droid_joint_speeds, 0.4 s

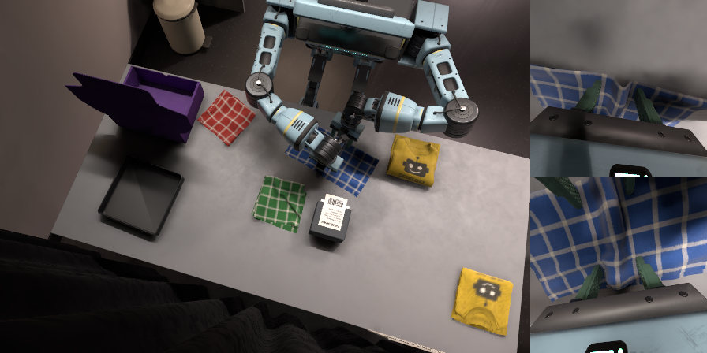R joints 122 3 -90 70 -83 90 -97, 533 38 815, -15 4 -99, 29 96 0, 59. L joints 135 29 -104 126 80 -74 81, 429 72 815, 21 -7 -98, 29 96 -1, 59. Torso joints 301. Base. Camera 1026 5 2142, -28 -12 -95, -28 96 -4

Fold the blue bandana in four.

[0.00, 0.01, 0.01, 0.00, 0.01, 0.00, -0.01, 0.54, 0.00, -0.01, 0.00, -0.01, 0.01, -0.01, 0.00, 0.54, 0.000, 0.000, 0.000, 0.000]
